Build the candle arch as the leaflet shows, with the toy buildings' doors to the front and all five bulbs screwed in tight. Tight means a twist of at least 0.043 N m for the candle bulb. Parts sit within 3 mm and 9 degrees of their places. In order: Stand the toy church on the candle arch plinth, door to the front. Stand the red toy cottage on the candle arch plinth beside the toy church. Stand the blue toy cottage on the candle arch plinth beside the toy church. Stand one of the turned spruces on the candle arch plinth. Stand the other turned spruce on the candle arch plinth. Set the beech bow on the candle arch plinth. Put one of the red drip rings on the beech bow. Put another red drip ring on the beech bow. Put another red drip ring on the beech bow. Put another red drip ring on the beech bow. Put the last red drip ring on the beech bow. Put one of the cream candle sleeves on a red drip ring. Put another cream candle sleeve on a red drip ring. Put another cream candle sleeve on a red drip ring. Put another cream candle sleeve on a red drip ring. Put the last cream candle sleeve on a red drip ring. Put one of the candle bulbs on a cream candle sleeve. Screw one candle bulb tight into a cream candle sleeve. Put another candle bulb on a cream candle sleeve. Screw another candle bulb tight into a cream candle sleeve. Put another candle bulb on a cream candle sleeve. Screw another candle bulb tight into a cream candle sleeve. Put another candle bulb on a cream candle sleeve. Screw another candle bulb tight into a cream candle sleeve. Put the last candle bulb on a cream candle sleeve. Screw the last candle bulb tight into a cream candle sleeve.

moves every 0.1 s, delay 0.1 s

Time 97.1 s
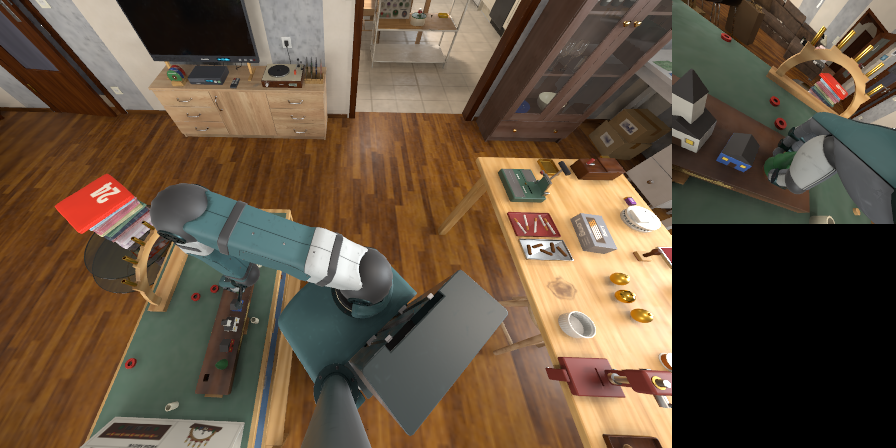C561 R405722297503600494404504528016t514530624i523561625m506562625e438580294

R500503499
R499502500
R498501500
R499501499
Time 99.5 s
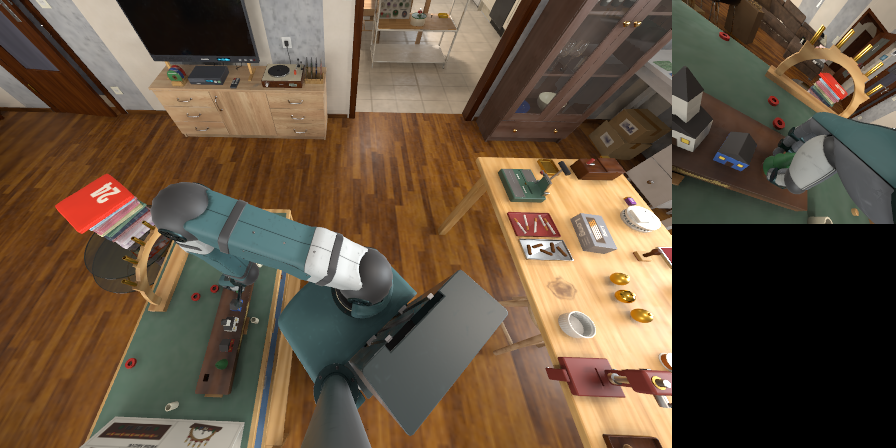C561 R404722298503600494404504529016t516530624i523561625m506561625e438580295

R500500500t499508498m500496498
R500501500t499507498i500497499m500497498
R500502500
R500503500
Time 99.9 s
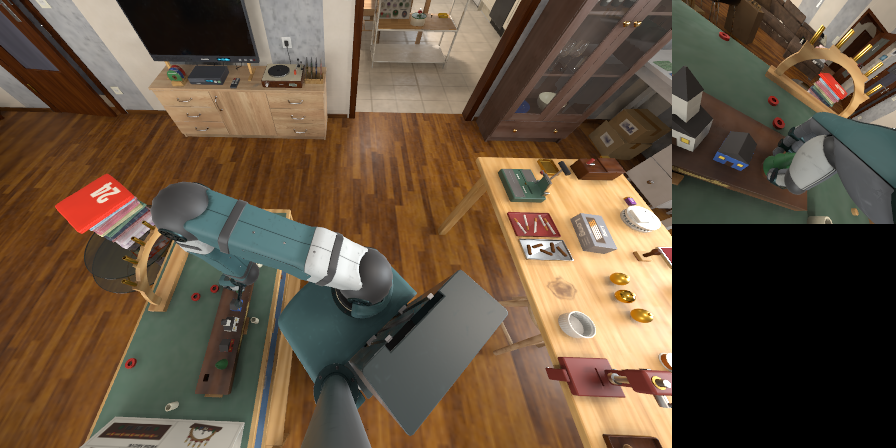C561 R404722298503600494404504529016t515530624i524561625m506561625e438580295

Rt500508498m500496499
R501502502t500510498i499497499
R501501502t500511497i499496499
R501500501
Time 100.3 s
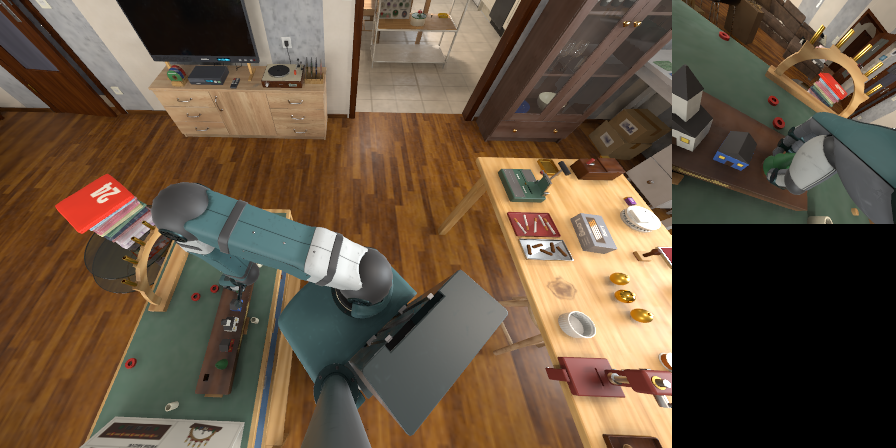C561 R404722298503600494404504529016t516530624i524561625m506561625e438580295

R501500500m500495498
R501501500t499510498
R501502500
Rt499508498m500495498
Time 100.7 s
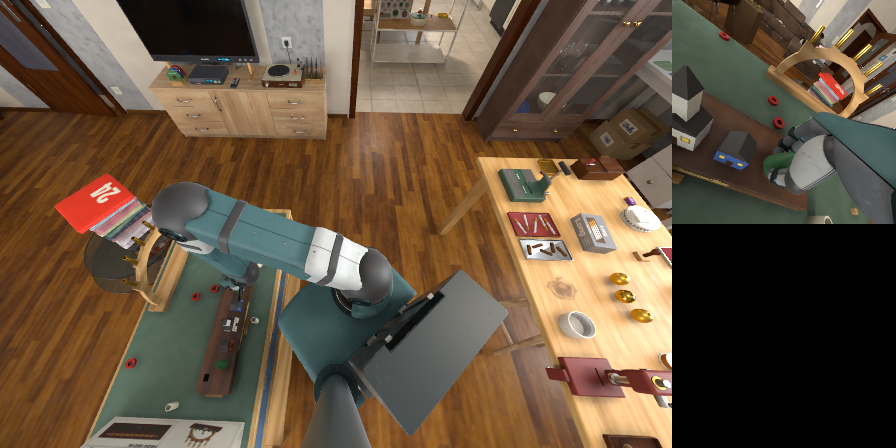C561 R405722298503600494404504529016t515531624i524561625m506562625e438580295

R501503500t499510497
R502502501
R503501501
R503500501
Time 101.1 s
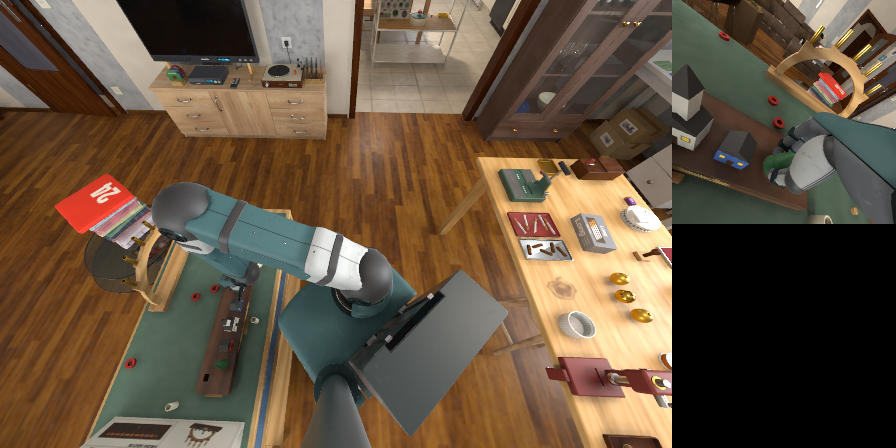C561 R405722298503600494404504529016t515531624i524561625m506562625e438580295

R503499501
hold
R500501500
hold
